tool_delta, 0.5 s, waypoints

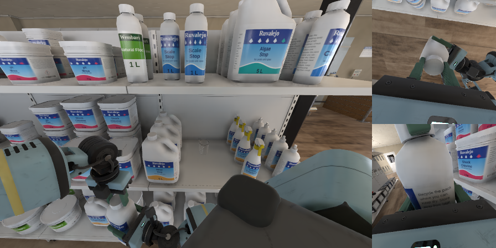R -246 525 257, -93 1 36, 36 0 93, 74. L -230 421 253, -1 100 -1, 99 0 -13, 44. Camera 628, 0 46 89, 100 0 0

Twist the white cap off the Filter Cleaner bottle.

R502500500500500500488 L499500499500500465487
